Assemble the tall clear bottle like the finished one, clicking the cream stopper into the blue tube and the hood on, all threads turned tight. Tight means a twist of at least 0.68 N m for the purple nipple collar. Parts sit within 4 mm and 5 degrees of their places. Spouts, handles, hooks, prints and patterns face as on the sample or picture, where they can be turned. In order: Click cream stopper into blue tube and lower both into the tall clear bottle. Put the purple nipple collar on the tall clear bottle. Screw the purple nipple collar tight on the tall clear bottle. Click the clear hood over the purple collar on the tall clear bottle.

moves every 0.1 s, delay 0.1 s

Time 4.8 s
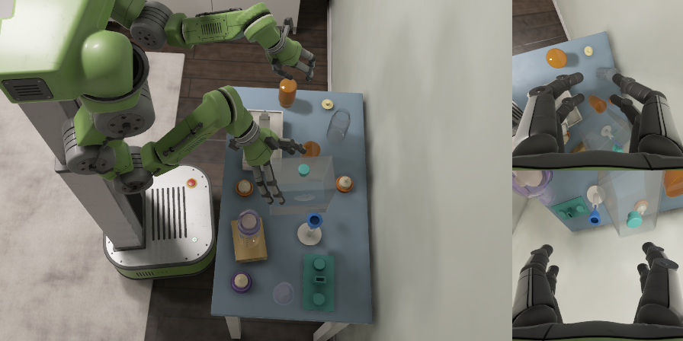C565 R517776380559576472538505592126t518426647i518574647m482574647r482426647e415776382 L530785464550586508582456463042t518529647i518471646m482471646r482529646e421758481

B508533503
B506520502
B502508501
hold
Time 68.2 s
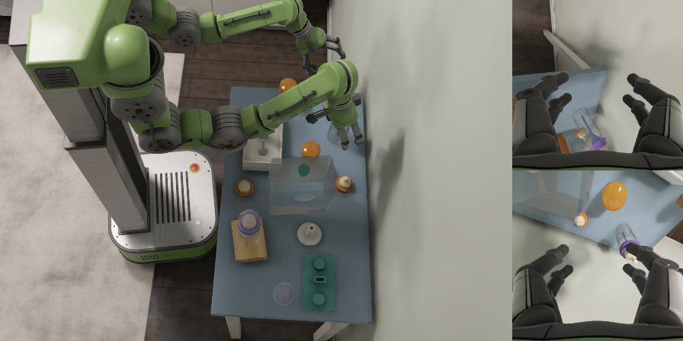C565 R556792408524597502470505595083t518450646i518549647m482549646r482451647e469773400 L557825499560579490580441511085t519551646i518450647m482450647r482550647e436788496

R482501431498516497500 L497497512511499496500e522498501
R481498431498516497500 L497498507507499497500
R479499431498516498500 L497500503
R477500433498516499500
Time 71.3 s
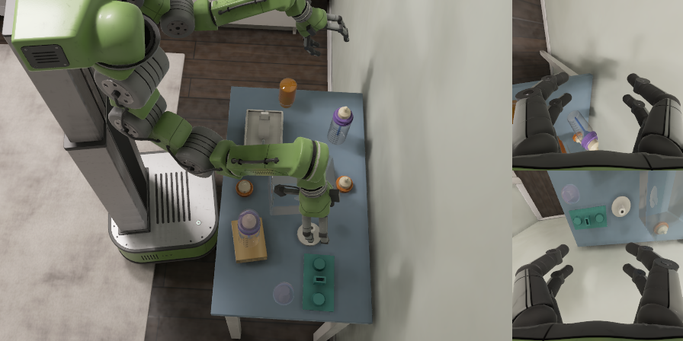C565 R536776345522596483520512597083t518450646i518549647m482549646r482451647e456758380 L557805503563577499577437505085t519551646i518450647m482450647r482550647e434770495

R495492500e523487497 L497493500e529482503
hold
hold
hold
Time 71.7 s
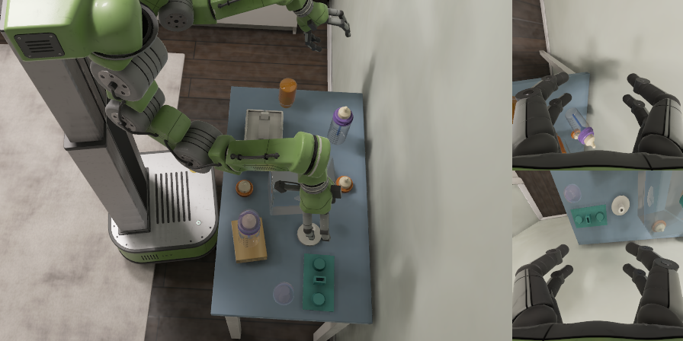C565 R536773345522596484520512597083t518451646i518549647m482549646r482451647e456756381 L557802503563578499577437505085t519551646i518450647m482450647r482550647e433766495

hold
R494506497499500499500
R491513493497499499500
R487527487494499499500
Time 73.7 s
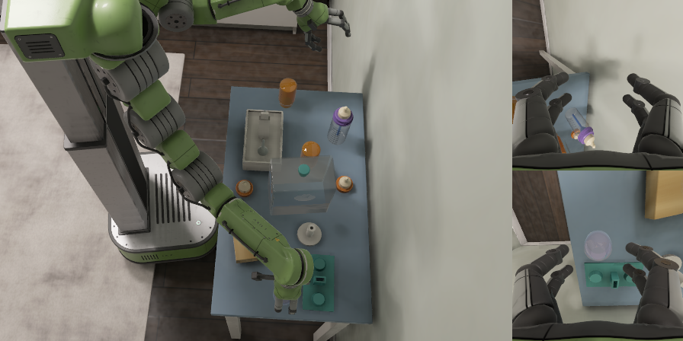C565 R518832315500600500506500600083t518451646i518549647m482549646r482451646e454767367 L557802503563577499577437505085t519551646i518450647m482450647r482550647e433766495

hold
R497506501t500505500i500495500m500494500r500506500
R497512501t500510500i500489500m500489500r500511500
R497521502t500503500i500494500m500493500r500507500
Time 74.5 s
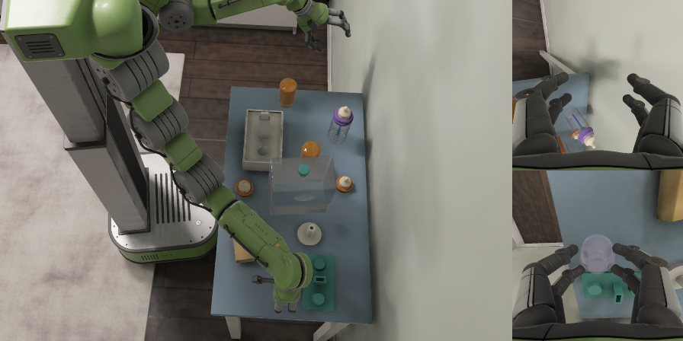C565 R518844315500600500506500600057t518461646i518534646m482534646r482466646e455768367 L557802502563577499577437505085t519551646i518450647m482450647r482550647e433766495

hold
hold
hold
R497501501t500503500i500497500m500497500r500503500
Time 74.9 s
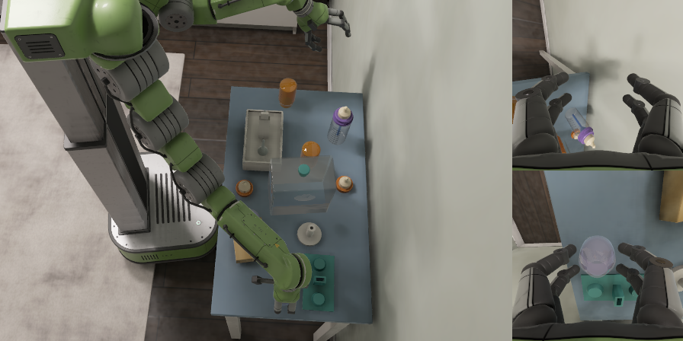C565 R518844315500600500506500600060t518462646i518538646m482538646r482462646e455768367 L557802502563577499577437505085t519551646i518450647m482450647r482550647e433766495

R497502501t500508500i500492500m500492500r500508500
Rt500502500i500498500m500499500r500502500
Rt500512498i500482497m500483497r500518497
Rt500502500i500498500m500498500r500502500
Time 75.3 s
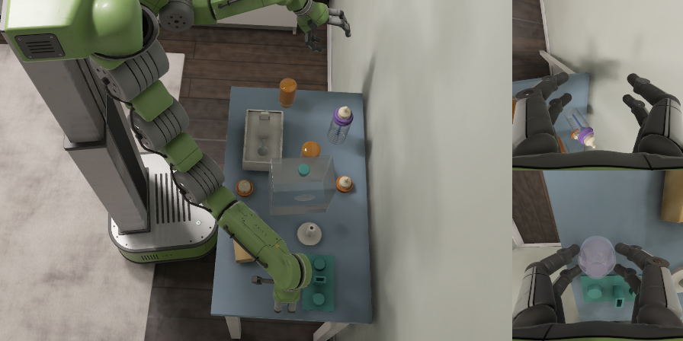C565 R518845315500600500506500600050t518467646i518533646m482533646r482467646e455768367 L557802502563577499577437505085t519551646i518450647m482450647r482550647e433766495

Rt500504501m500496501r500504501
Rt500515497i500478494m500479495r500522494
Rt500531487i500455478m500456479r500544478
R497499501t500538481i500447468m500447468r500552468
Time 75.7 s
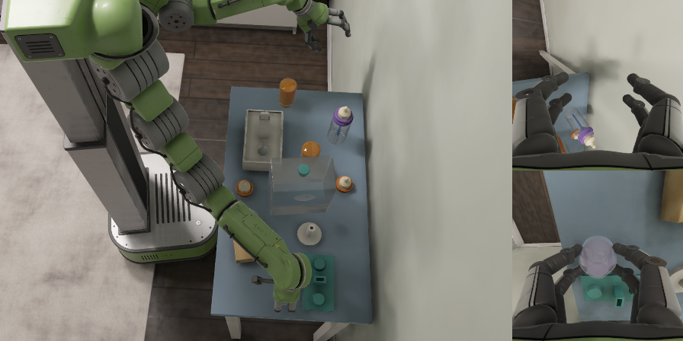C565 R518845315500600500506500600040t518472646i518528646m482528646r482473646e455768367 L557802502563577499577437505085t519551646i518450647m482450647r482550647e433766495

R497493501t500532485i500454475m500454475r500545475
R497485502t500527488i500459480m500459480r500540480
R499472506500500499500t499524491i500463484m500463484r500536484
R503461513500499498500t499522491i500465485m500465485r500533485
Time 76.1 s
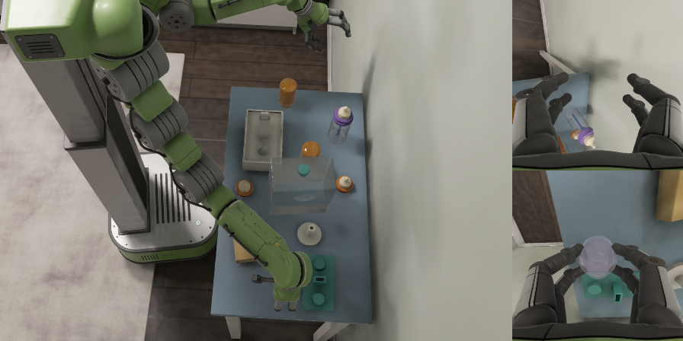C565 R519839316500600500506500600039t519473646i518528646m482528646r482474646e454768368 L557802502563577499577437505085t519551646i518450647m482450647r482550647e433766495

R509453524500498496500t499522492i500466486m500466486r500533486
R513451534500497495500r500532486
R517452540500495494500i500465485m500465485r500533486
R518455543501494494500
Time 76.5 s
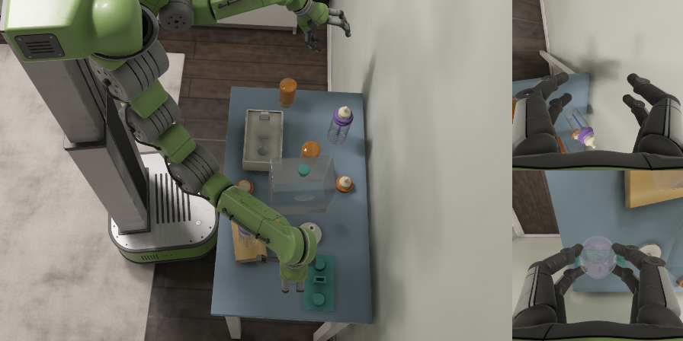C565 R525820328507600499502501600039t519473646i518528646m482528646r482474646e451768375 L557802503563577499577437505085t519551646i518450647m482450647r482550647e433766495

R519456545501494494500
R519458546501495494500
R518460548501495494500
R518462549502494494500
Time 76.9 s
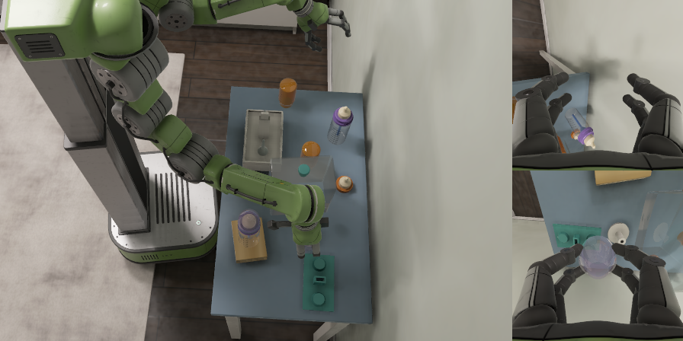C565 R533804344515599499495501600039t519473646i518528646m482528646r482474646e451767379 L557802503563577499577437505085t519551646i518450647m482450647r482550647e433766495

R518465552502493495500
R519470555502493496500
R519477558501493498500
R519483560501493499500 L497502500
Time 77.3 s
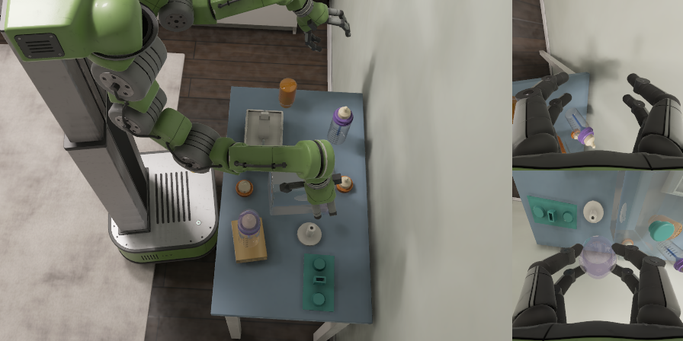C565 R543790369522598503485500599039t519473646i518528646m482528646r482474646e455763386 L557802503563577499577437505085t519551646i518450647m482450647r482550647e433766495

R518490561501492500500
R517496562501491501500
R516501563500491503500
R515504563500492504500
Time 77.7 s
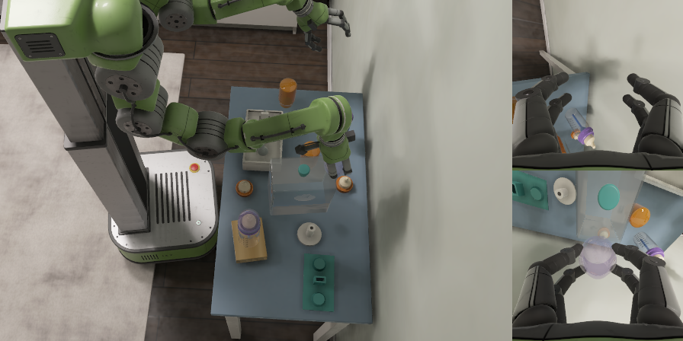C565 R551787395519598505474500597039t519473646i518528646m482528646r482474646e462761393 L557802503563577499577437505085t519551646i518450647m482450647r482550647e433766495

R515507563499492504500
R514508562499492505500
R513511561498492506500
R510515559497492507500
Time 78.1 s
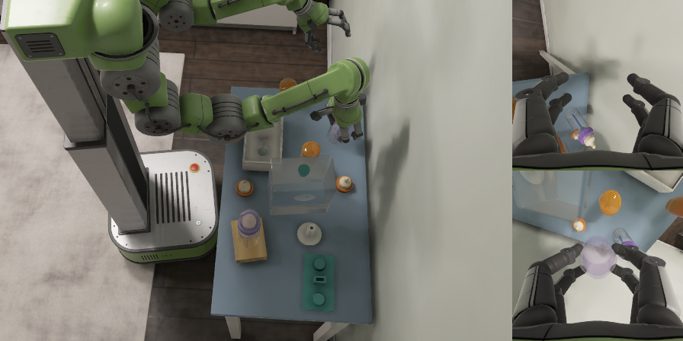C565 R558790418512599505465499594039t519473646i518528646m482528646r482474646e470758401 L557802503563577499577437505085t519551646i518450647m482450647r482550647e433766495

R505519553496492508500
R501519543496494508500
R498514527496496506500
R493511513498498505500
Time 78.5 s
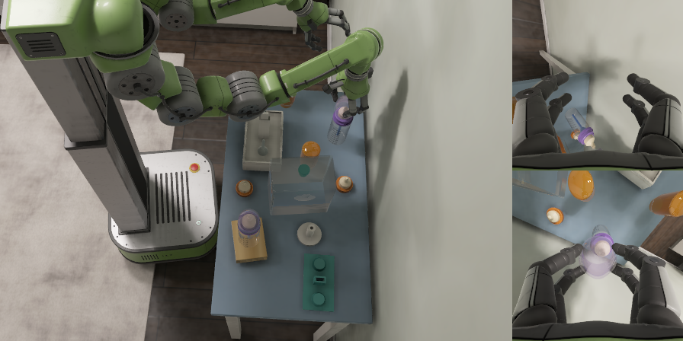C565 R563796441501600500456500590039t519473646i518528646m482528646r482474646e482749415 L557802503563577499577437505085t519551646i518450647m482450647r482550647e433766495

R488511502499499504500
R483513497
R482513494499500504500i501465486m501465485r501533486
Ri501465486m501465485r501533486
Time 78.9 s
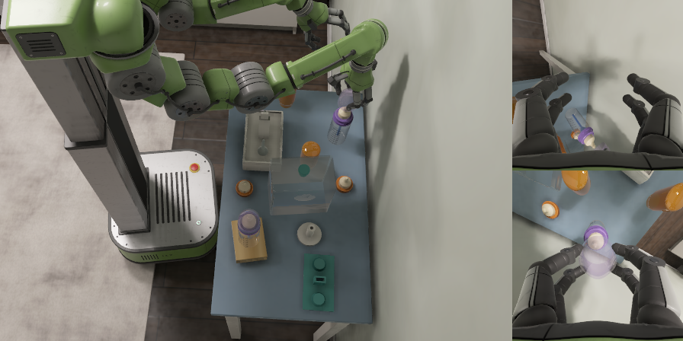C565 R565796443501600500455501589039t519473646i518528646m482528646r482474646e484747416 L557802503563577499577437505085t519551646i518450647m482450647r482550647e433766495

Ri501465486m501465485r501533486
Ri501465486m501465485r501533486
Ri501465486m501465485r501533486
Ri501465486m501465485r501533486
R479514493i502465486m501465485r502533486
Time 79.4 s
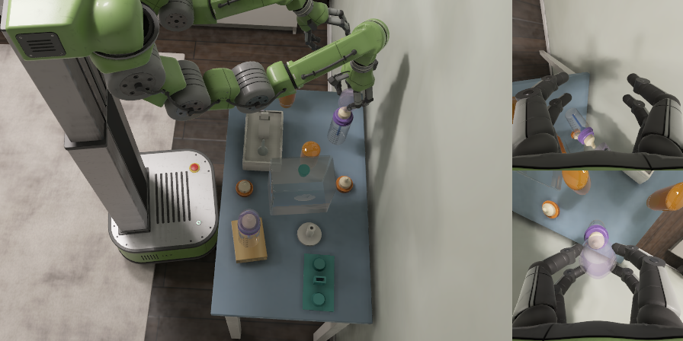C565 R565795443501600500455501589039t519473646i518528646m482528646r482474646e485747416 L557802503563577499577437505085t519551646i518450647m482450647r482550647e433766495

R478515493i502465486m502465485r502533486
R478516493i502465486m502465485r502533486
Ri502465486m502465485r502533486
R480515493i502465486m502465485r502533486
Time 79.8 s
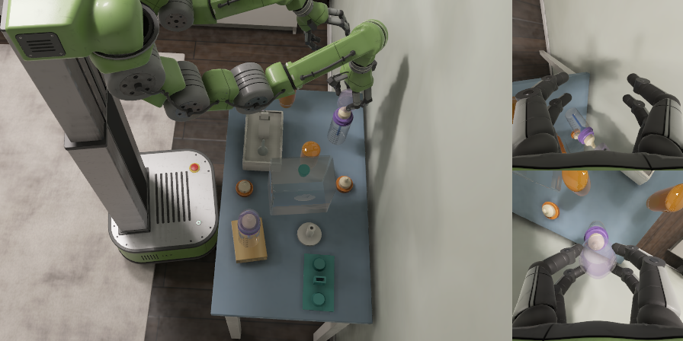C565 R564796443500600500455500589039t519473646i518528646m482528646r482474646e484747416 L557802503563577499577437505085t519551646i518450647m482450647r482550647e433766495

Ri502465486m502465485r502533486
Ri502465485m502465484r502533486
R480518493i502465485m502465484r502533486
R479525491i502465486m502465485r502533486
R479533491i502465486m502465485r502533486
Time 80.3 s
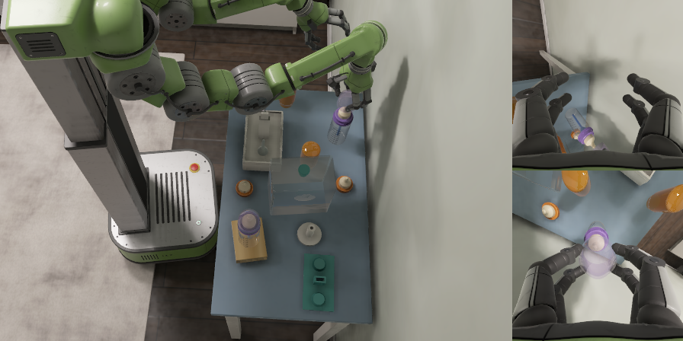C565 R564797442500600500455500589039t519473646i518528646m482528646r482474646e484748416 L557802503563577499577437505085t519551646i518450647m482450647r482550647e433766495

R480539492i502465485m502465484r502534486
R481538493499500503500i502465485m502465484r502534486
R482533494i502465485m502465484r502533486
R484525494i502465486m502465485r502534486
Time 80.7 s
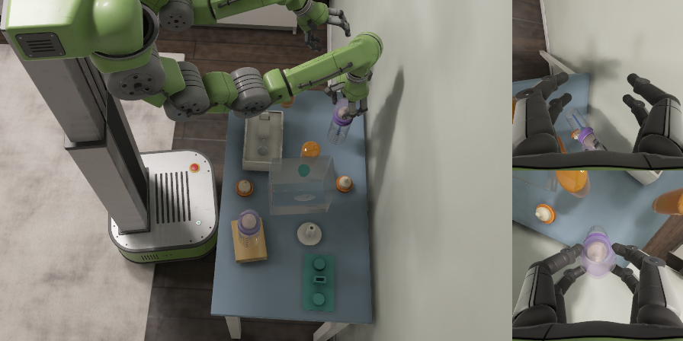C565 R564808442499600500455500589039t519473646i518528646m482528646r482474646e483751415 L557802503563577499577437505085t519551646i518450647m482450647r482550647e433766495

R484521495500500501500i502465486m502465485r502534486
R481522494t499523492i502465486m502465485r502534486
R479525494i502465485m502465485r502534486
R479527494i502465485m502465485r502534486
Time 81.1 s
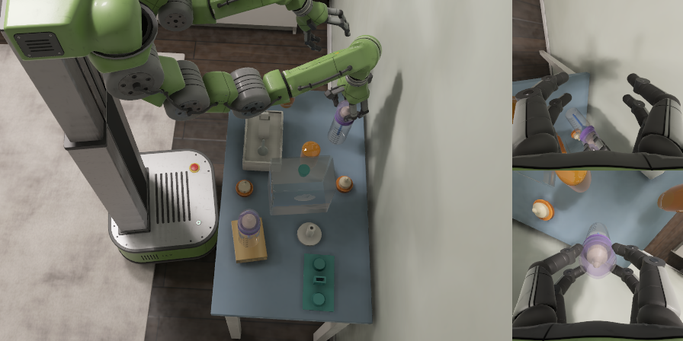C565 R565809442502600500455501589039t519472646i518528646m482527645r482473645e483751415 L556801503563577499577437505085t519551646i518450647m482450647r482550647e433766495

R478530495500501504500
R477530495t499525491i500463484m500464485r500536485
R476529494t499526489i500461482m500463484r500538483
Rt499528488i500459480m500461483r500541481
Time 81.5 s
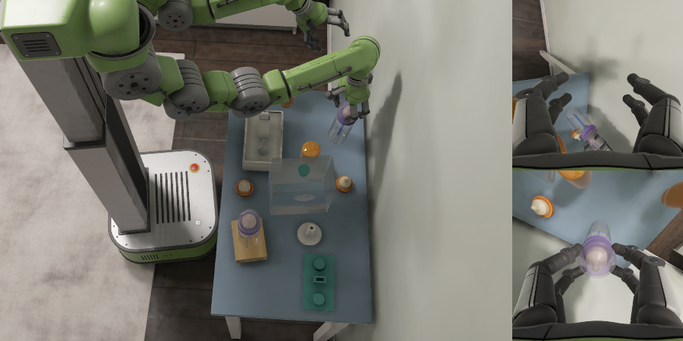C565 R566810442504600499455502589039t519472646i518527646m482527644r482472645e483751416 L556802503563577499577437505085t519551646i518450647m482450647r482550647e433766495

Rt499530488i500458479m500460482r500542481
Rt499531487i500456477m500458481r500544479
R474529495t499531486m500458480
R475531495
R474532495
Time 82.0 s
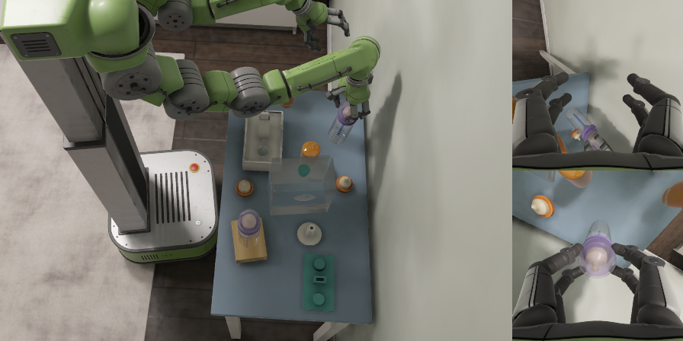C565 R567810442504600499455503589038t520472645i518527646m482527644r482472644e484751416 L556801503563577499577437505085t519551646i518450647m482450647r482550647e434766495

R473532494501501506500
hold
hold
hold
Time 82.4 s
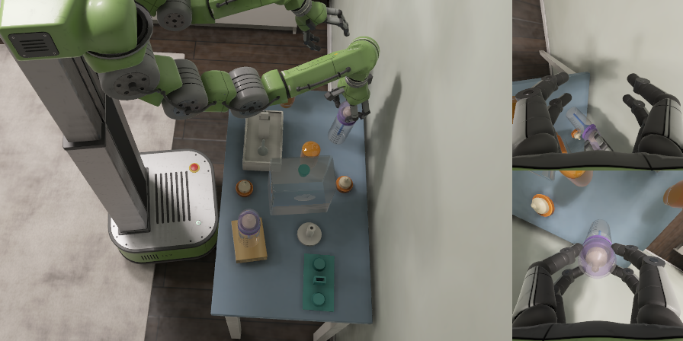C565 R566810442505600500455502589038t520472645i518527646m482527644r482472644e484751415 L556801503564577499577437505085t519551646i518450647m482450647r482550647e434766495

R474532495m500457480r500545478
R474533495
R474533495
hold
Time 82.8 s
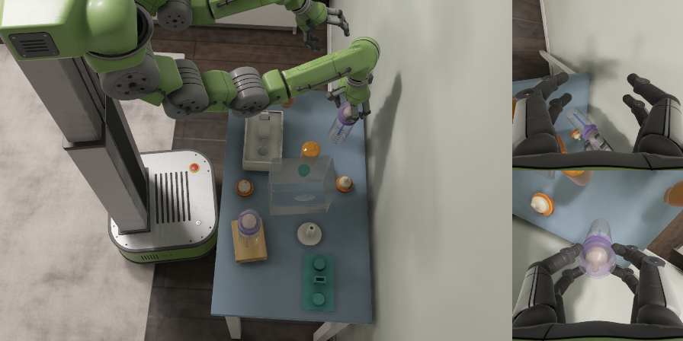C565 R567810442505600500454503589038t520472645i518527645m482527643r482472644e484751415 L556801503564577499577437505085t519551646i518450647m482450647r482550647e434766495

Rt499532487i500455477
Rt499532486i500455476r500546477
hold
R473531495
R473529495
R473526495
R474523495
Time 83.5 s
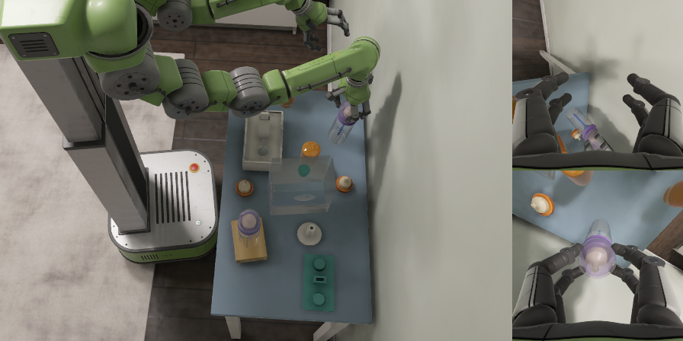C565 R567810442505600500454502589038t520473645i518527645m482526644r482472644e484751415 L556801503563577499577437505085t519551646i518450647m482450647r482550647e434766495

R475520495499501506500
R475517495
R475515494500500505500
R476513493
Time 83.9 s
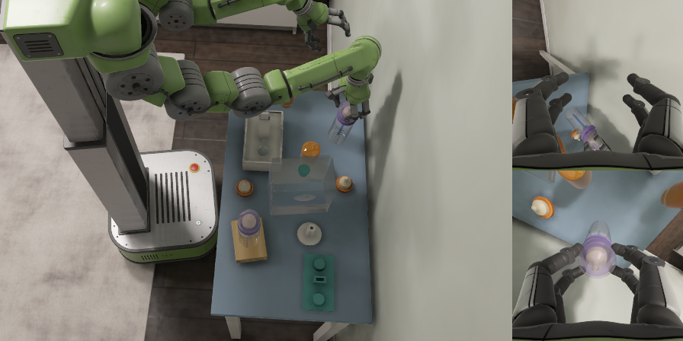C565 R566810442503600499455502589038t520473645i518527645m482526644r482472645e483751416 L557802503563577499577437505085t519551646i518450647m482450647r482550647e434766495

R478511493
R479509494
R480507494499500503500t498531487i500456477r500544478
R481506494499500503500
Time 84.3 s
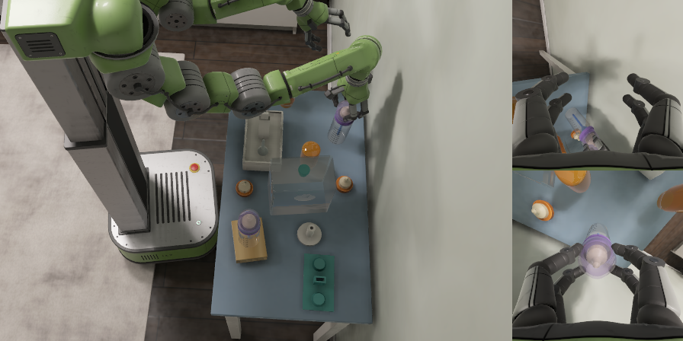C565 R565809442501600500455500589038t520473645i518527645m482526644r482473645e483751415 L557802503563577499577437505085t519551646i518450647m482450647r482550647e433766495

R481507494t498530487i500457478m500459480r500543478
R480509494t499530488i500458479m500459481r500542479
hold
R480513494
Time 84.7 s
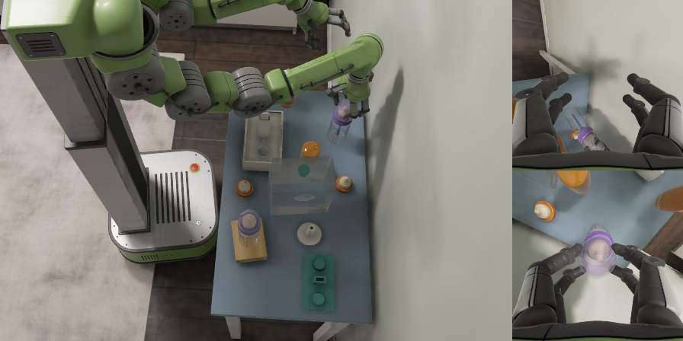C565 R565806442500600500455501589038t520472645i518527645m482526645r482473645e483751415 L557802503563577499577437505085t519551646i518450647m482450647r482550647e433766495

Rt499529488i500459480m500460481r500541480
hold
R480513494t498528489i500460481m500461482
R479514494499500504500r500540481
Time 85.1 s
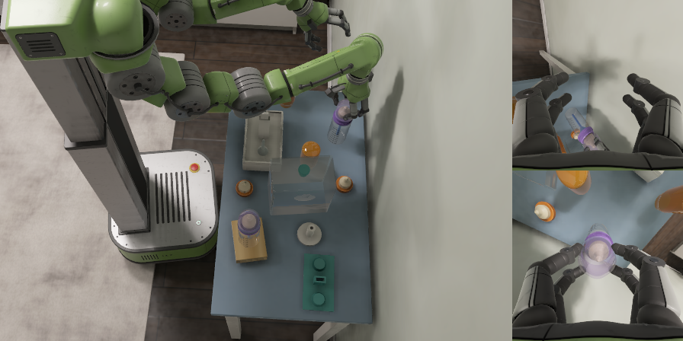C565 R565807442500600500455500589038t520472645i518527645m482526645r482473645e483751415 L557802503563577499577437505085t519551646i518450647m482450647r482550647e433766495

R477516495498500506500
R477517495498501507500t499528489
R475517495498501507500
R475515494498501506500
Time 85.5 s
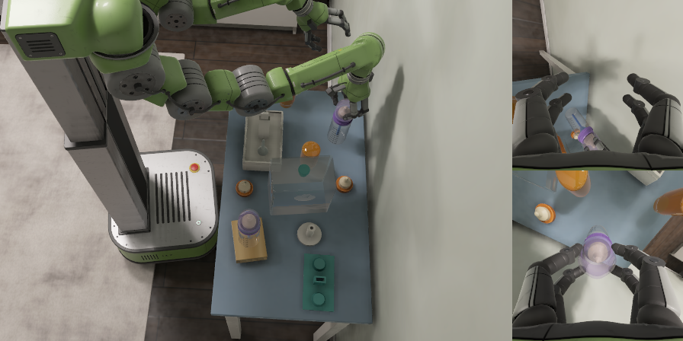C565 R564808442496600498455500589039t520472645i518527646m482526645r482473645e485748416 L557802503563577499577437505085t519551646i518450647m482450647r482550647e433766495

R475513494499501505500
R475512494
R474512494500501504500
hold
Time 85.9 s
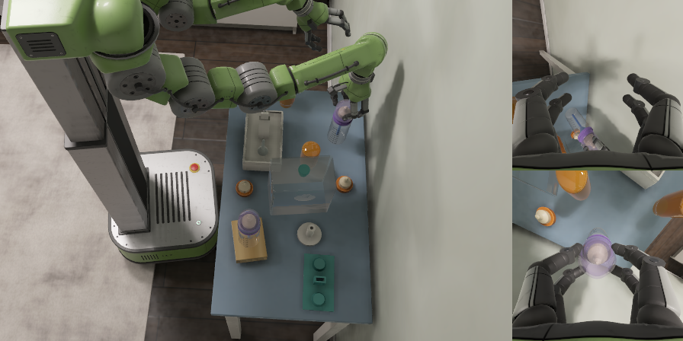C565 R564808442494600497455500589039t520472645i518527646m482526645r482473645e486747417 L557802503563577499577437505085t519551646i518450647m482450647r482550647e433766495

hold
hold
R476513495
hold
R476513495
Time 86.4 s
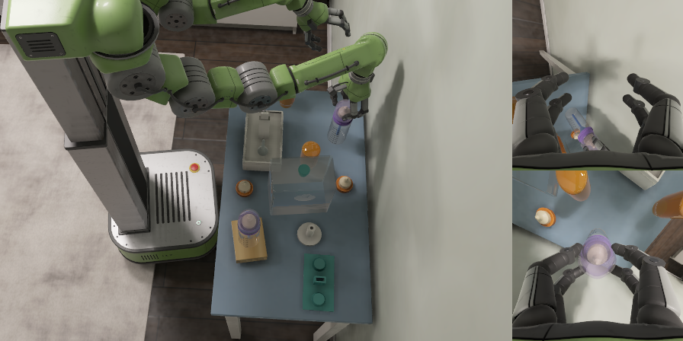C565 R564808442493600496455500589039t520472645i518527646m482526645r482473645e487747417 L557802503563577499577437505085t519551646i518450647m482450647r482550647e433766495

R475513494
R474514494
R474516494
R474517494
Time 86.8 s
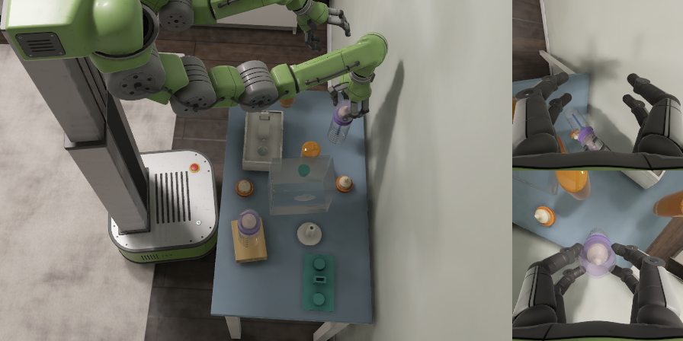C565 R564809442494600496455500589039t520472645i518527645m482526645r482473645e487747417 L557802503563577499577437505085t519551646i518450647m482450647r482550647e433766495

R475512493500501503500 L497500499
R474512493
hold
hold
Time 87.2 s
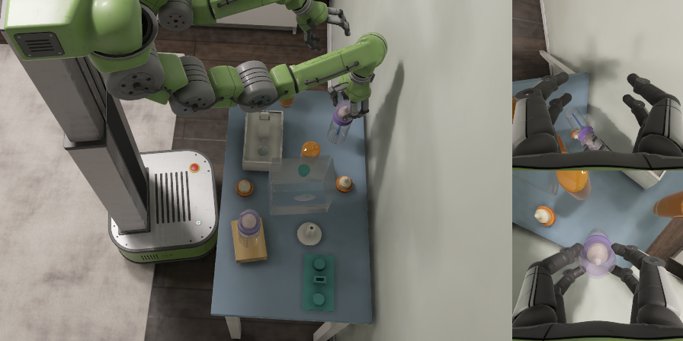C565 R564808442494600496454500589039t520472645i518527645m482526645r482473645e487747417 L556801503563577499577437505085t519551646i518450647m482450647r482550647e433766495

hold
hold
R474511495500502504500
R474510495
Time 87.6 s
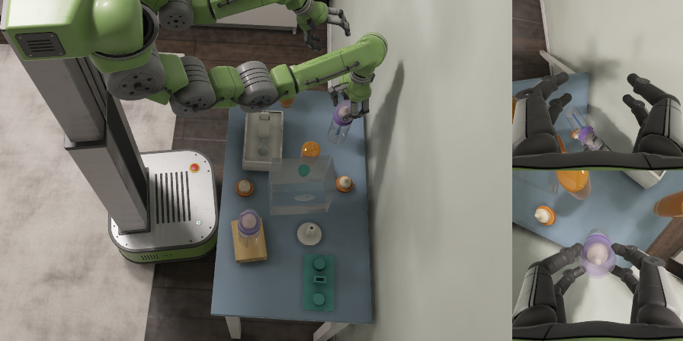C565 R564808442494600496454501589039t520472645i518527645m482526645r482473645e487747417 L556801503563577499577437505085t519551646i518450647m482450647r482550647e433766495

R475509495
R475509494
hold
hold
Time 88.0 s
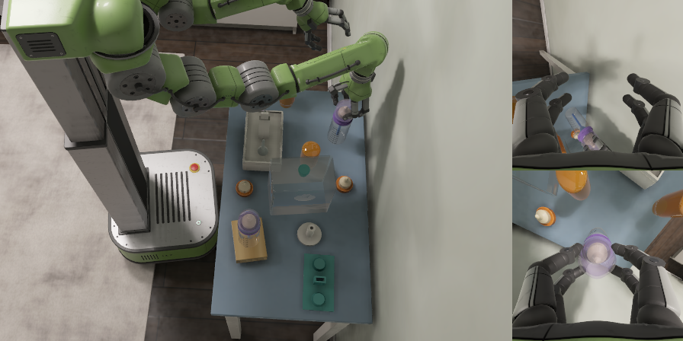C565 R565808442493600496455500589039t520472645i518527645m482526645r482473645e487746417 L557801503563577499577437505085t519551646i518450647m482450647r482550647e433766495

hold
hold
hold
hold
R475511495
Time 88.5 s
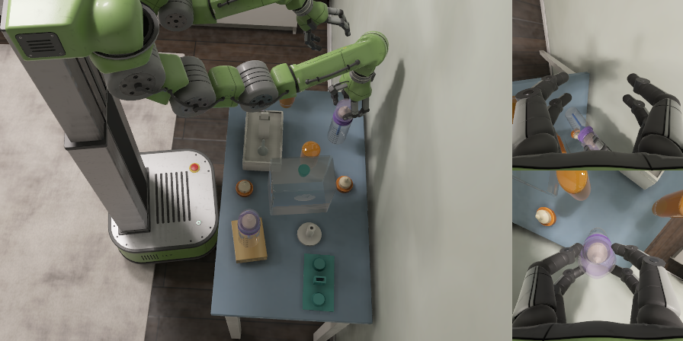C565 R564808442493600496455500589039t520472645i518527645m482526645r482473645e487746417 L557801503563577499577437505085t519551646i518450647m482450647r482550647e433766495

R475510495
R475509495
hold
hold
hold
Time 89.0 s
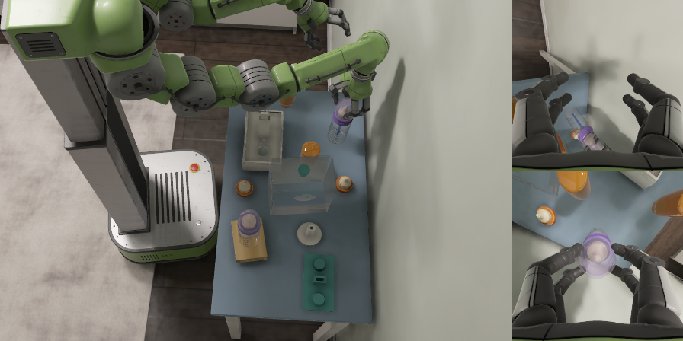C565 R565807442493600496455500589039t520472645i518527645m482526645r482473645e487746417 L557801503563577499577437505085t519551646i518450647m482450647r482550647e433766495

R475513494
R475514494
R474515494
R473515494
R473515495
